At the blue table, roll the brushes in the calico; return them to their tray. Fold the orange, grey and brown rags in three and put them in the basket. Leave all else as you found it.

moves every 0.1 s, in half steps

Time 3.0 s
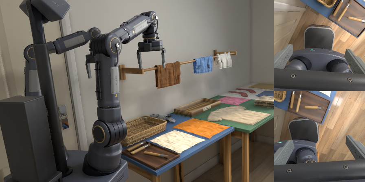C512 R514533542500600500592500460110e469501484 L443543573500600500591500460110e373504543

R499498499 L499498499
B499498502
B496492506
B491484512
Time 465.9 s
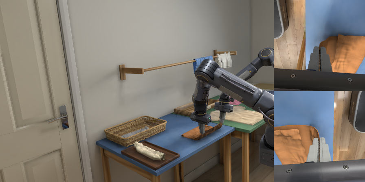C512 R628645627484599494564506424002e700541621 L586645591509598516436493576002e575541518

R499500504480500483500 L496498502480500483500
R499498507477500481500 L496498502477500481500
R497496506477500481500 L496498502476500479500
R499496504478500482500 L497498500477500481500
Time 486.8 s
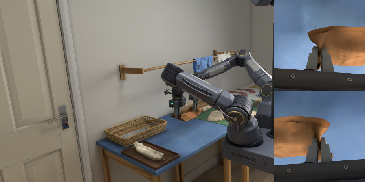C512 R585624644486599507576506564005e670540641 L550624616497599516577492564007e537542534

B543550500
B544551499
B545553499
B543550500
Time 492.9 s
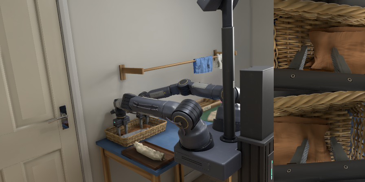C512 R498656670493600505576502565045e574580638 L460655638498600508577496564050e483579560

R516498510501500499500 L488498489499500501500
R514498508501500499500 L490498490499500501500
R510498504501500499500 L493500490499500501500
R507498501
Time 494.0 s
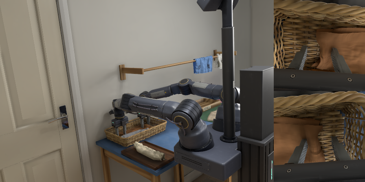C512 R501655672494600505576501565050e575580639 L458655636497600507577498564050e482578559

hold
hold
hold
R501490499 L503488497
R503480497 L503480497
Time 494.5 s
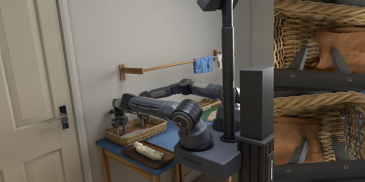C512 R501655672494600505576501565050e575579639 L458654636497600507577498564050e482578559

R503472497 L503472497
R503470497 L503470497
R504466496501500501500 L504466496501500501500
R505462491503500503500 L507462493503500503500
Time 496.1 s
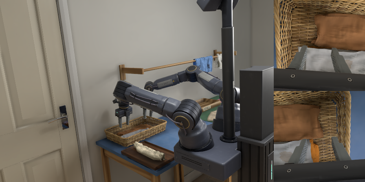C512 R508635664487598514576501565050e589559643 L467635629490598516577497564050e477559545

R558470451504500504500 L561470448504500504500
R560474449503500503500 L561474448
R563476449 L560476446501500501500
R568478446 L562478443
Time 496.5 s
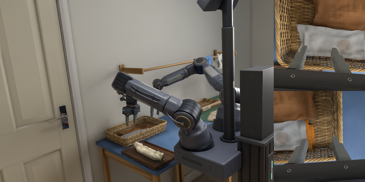C512 R521630653485598516576501565050e602547643 L479630618488598518577498564050e478547535

R571478446 L567478442
R571482449 L565480443
R568482452 L562482446
R557486458 L553486454
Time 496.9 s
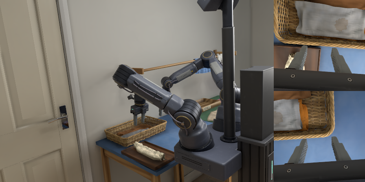C512 R535626643485598516576501565050e614538640 L492626607488598518577498564050e481538527

R545488468 L540490464
R525494482 L522494480
hold
hold
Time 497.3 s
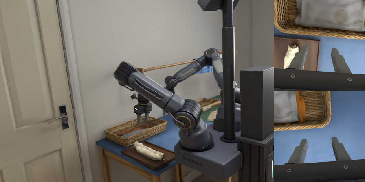C512 R540625640485598516576501565050e619534638 L496625603488598518577497564050e483534525

hold
hold
hold
B497500500
B490500500
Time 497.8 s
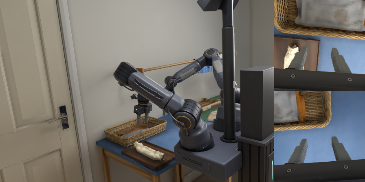C512 R540625640486598516576501565050e619534638 L496625603489598518577497564050e483534524

B479500500
B467500500
B456500500
B449500500
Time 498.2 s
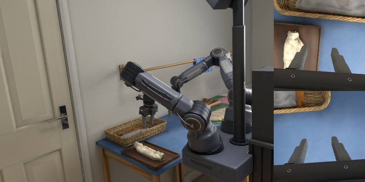C512 R549625628485598516576501565050e627534629 L506625591489598518577497564050e491534515

B441500500
B437500500
B431500500
B429500500
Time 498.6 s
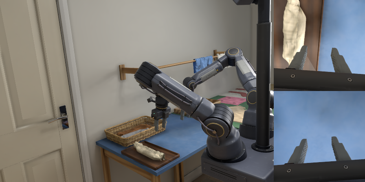C512 R566625608485598516576501565050e643534609 L523625571488598518577497564050e507534495

B430500500
B432500500
B438500500
R500500500 B444500500
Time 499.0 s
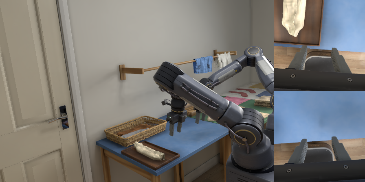C512 R584625587485598516576501565050e661534587 L541625550488598518577497564050e525535473

B453500499
B460500499
B471500500
B482500501
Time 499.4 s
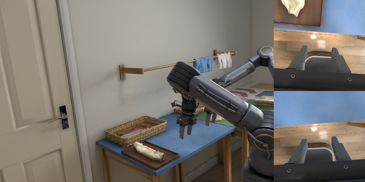C512 R594625575485598516576501565050e672534574 L551625538488598518577497564050e536535461

hold
hold
hold
hold
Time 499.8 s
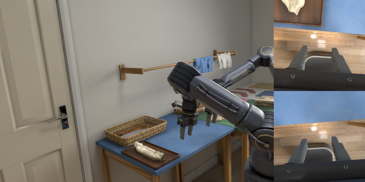C512 R594625575486598516576501565050e673534573 L550625538489598518577497564050e537535459

hold
hold
hold
hold
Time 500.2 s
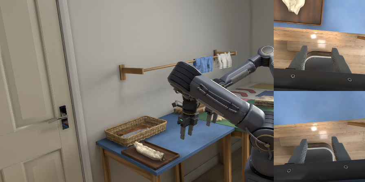C512 R594625575485598516576501565050e673534573 L551625538488598518577497564050e537534459

hold
hold
hold
hold
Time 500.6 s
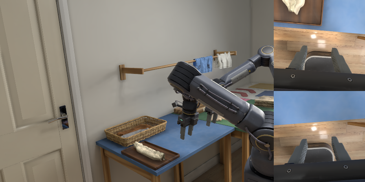C512 R594625575485598516576501565050e673534573 L551625538488598518577497564050e537534459

done
